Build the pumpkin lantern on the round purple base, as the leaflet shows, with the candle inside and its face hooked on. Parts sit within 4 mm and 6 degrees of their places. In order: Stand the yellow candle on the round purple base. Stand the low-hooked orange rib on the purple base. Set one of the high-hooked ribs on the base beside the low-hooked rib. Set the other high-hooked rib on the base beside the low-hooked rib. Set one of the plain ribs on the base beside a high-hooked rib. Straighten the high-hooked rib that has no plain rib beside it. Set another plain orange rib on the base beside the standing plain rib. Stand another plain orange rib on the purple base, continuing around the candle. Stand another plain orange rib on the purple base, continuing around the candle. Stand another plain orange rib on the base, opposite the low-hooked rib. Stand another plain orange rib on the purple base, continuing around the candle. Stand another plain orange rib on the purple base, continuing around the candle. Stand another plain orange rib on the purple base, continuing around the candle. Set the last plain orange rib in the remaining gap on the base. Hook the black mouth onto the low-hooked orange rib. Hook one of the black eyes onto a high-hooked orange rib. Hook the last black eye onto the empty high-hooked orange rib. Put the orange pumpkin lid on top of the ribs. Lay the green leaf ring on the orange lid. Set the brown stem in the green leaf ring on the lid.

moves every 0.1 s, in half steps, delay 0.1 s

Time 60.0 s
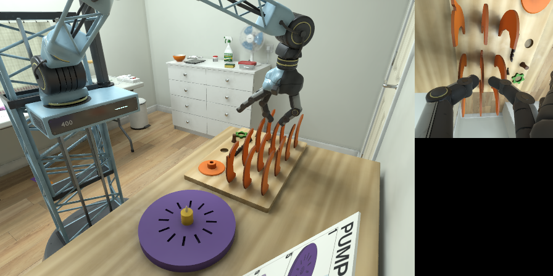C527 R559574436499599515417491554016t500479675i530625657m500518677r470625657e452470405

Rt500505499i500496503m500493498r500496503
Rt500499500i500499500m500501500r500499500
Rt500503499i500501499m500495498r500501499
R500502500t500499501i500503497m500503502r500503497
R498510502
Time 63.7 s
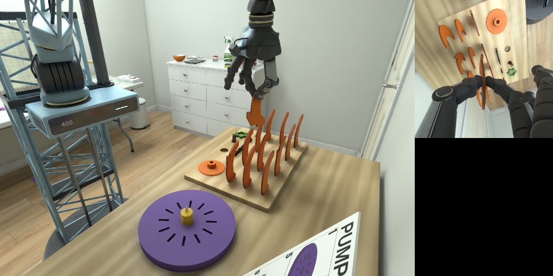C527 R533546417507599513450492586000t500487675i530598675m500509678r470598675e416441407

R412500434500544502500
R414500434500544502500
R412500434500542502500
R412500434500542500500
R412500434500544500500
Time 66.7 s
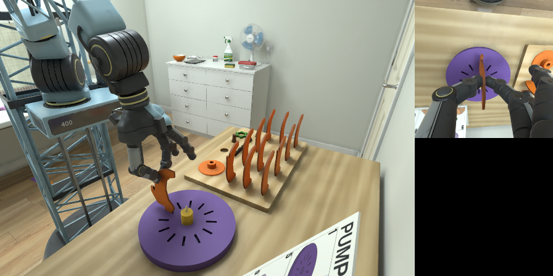C527 R471582369516599502554489583000t500487675i530596676m500509678r470596676e389431407

R500510500
R500510500
R500510502
R500510500
R500510500
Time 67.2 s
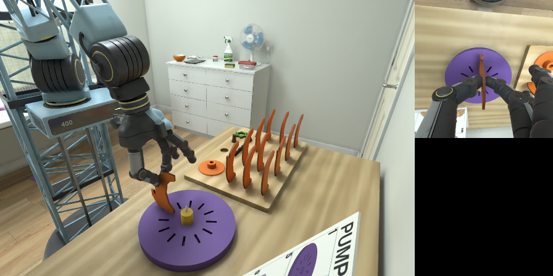C527 R471584369516599502554489583000t500487675i530596676m500509678r470596676e390433406

R500506500
R500500500
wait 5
Rt500510496i500499500m500483492r500499500
Rt500504499m500494498
Rt500499500i500501500m500501500r500501500
Ri500501500r500501500
Rt500499500
Rt500499500m500500499
Rt500497500m500502500
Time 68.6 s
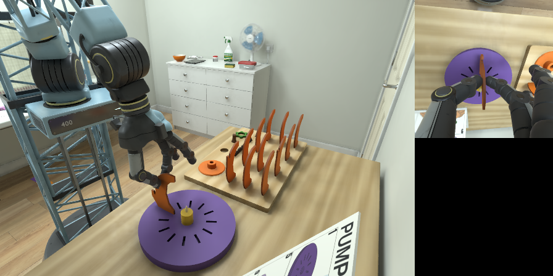C527 R471585369516599502554489583004t500485676i530596676m500512678r470596676e390433406

Rt500495500m500504500
hold
Rt500498500i500513493m500503500r500513493
R500498500i500520488r500520488
R498494502i500520487r500520487
R496488504i500514490r500514490
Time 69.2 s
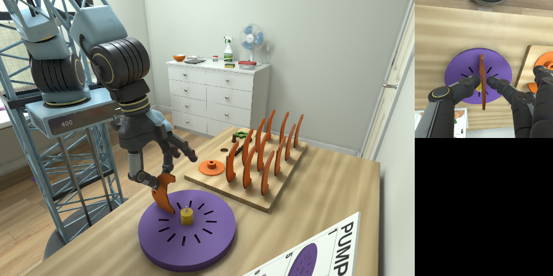C527 R471585369516599502554489583012t500481676i530610668m500516678r470610668e390432406

R494482504i500511492r500511492
R494476504i500507494r500507494
R494462504
R496448506500498500500i500502498r500502498
R509448511498488500500i500503497r500503497
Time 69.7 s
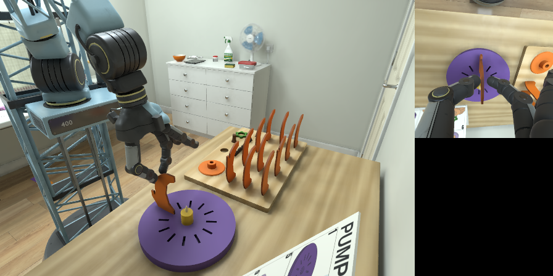C527 R470578370516599502554490583012t500481676i530620661m500516678r470620661e386429412

R527458518498474498500
R550478527498454498500i500505496r500505496
R566492536498438496500i500503497r500503497
R573500543498430496500i500504496r500504496
R575500543500428494500i500502498r500502498
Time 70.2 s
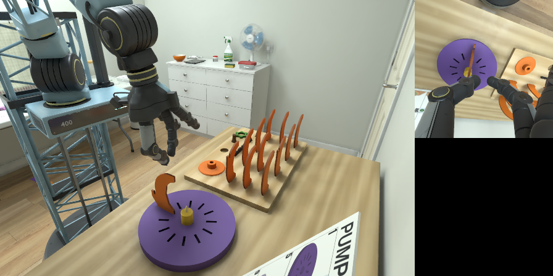C527 R480571377517598506521491597012t500481676i530623658m500516678r470623659e387431408

R575498543500428494500
R576500541500430494500
R575500543500430494500
R575500543502430494500
R575500543504430494500
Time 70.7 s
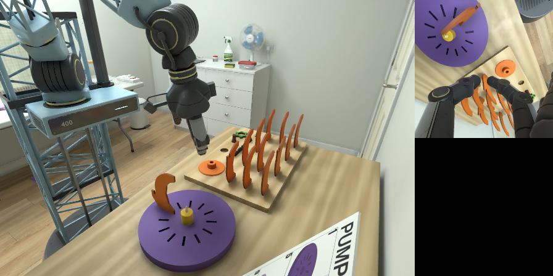C527 R499570388514598516459491591012t500481676i530625657m500516678r470625657e395442393

R576500541504432494500
R568502538502438494500
R556506534502448494500
R535516520502468496500
R517522509502486498500
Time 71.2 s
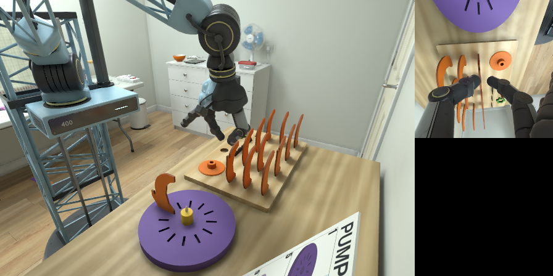C527 R516571398507597524418492556012t500481676i530625657m500516678r470625657e407456382

R504518502
hold
R498500500500500500500
hold
R500500500
R500506500t500499500m500502500
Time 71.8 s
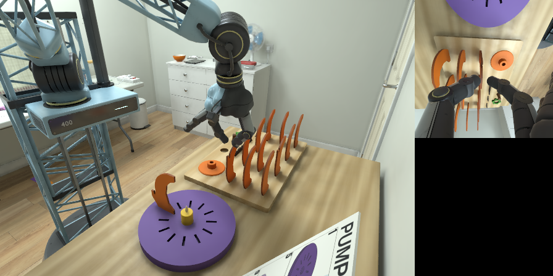C527 R517574398506597525416491553012t500481676i530625657m500516678r470625657e408457381

R502516500
R502532500
R502546498t500499500
R500546498
R500538500
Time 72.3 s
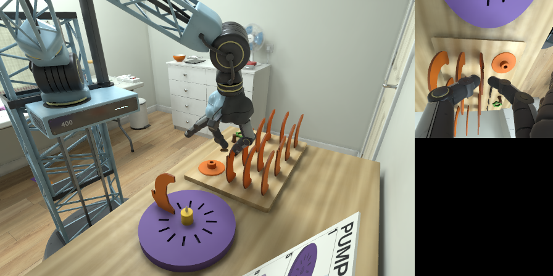C527 R517581398506597525416491553015t500480676i530625657m500518678r470625657e411461378

R500524502
R500512502
hold
hold
hold
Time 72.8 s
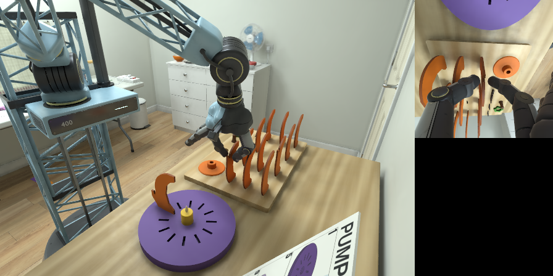C527 R517585398506597525416491554015t500480676i530625657m500518678r470625657e412463378

Rt500502500m500498500
Rt500505500m500495500
Rm500495500
Rt500505500m500495500
Rt500505500m500495500
Rt500505500m500495500
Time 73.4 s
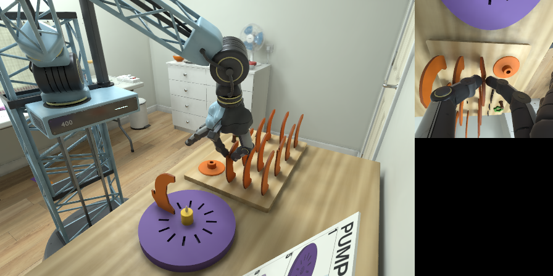C527 R517585398506597525416491554004t500486676i530625657m500512678r470625657e412462378

R500498500t500501500m500499500
R500488500t500505498i500497503m500491496r500497503
R500474500t500510495i500493506m500482491r500493506
R498456498t500514493i500493506m500476488r500493506
R492442493500502500500t500514493i500492506m500478489r500492506
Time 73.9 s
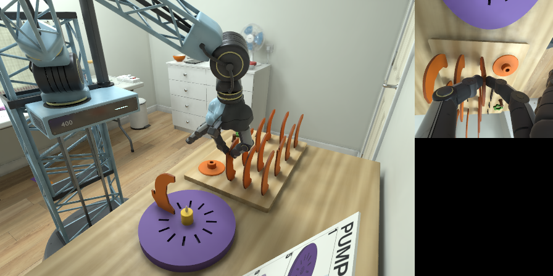C527 R517581398506597525416492554000t500488675i530619661m500510678r470619661e411460379

R475430480500514500500i500492506m500477489r500492506
R456422467500526500500t500514494i500492506r500492506
R435428452500538500500i500492505r500492505
R426440441500544500500i500492505r500492505
R418450437500548500500i500492505r500492505
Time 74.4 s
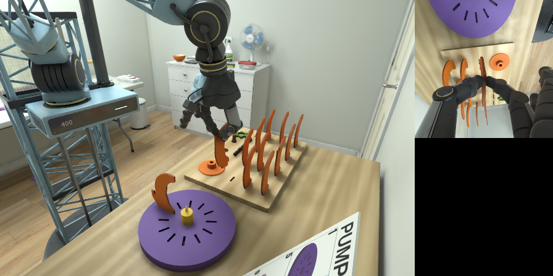C527 R506563389512597522432492572000t500488675i530607670m500510678r470607670e394446387

R418450437502550500500i500492505r500492505
R418450437502550502500
R420450437502548502500
R420450437500548502500
R420450437500548500500
